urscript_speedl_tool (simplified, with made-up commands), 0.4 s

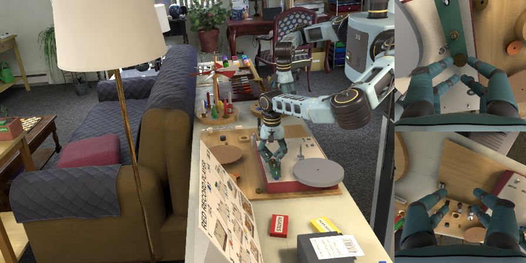R 329 589 1550, 0 100 0, 33 0 -94, 45, tips 18 -30 131, 19 31 131, -19 30 131, -19 -31 131. L 214 677 1197, 0 100 0, -97 0 24, 22, tips 19 19 131, 19 -20 131, -19 -9 127, -19 8 127. Base. Camera 772, -4 42 91, 100 10 0

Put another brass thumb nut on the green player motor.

right: speedl(in_tool([0.000, 0.000, 0.000, 0.00, 0.00, 0.00]), a=5)
right: rq_move(153)
right: set_thumb([0.000, 0.000, 0.000])
right: set_index([0.000, 0.000, 0.000])
right: set_middle([0.000, 0.000, 0.000])
right: set_ring([0.000, 0.000, 0.000])
left: speedl(in_tool([0.008, 0.026, -0.002, -0.01, 0.00, -1.41]), a=5)
left: rq_move(195)
left: set_thumb([0.000, 0.003, 0.000])
left: set_index([0.000, 0.000, 0.000])
left: set_middle([0.000, -0.021, 0.007])
left: set_ring([0.000, 0.023, 0.007])
set_base([0.000, 0.000, 0.000])
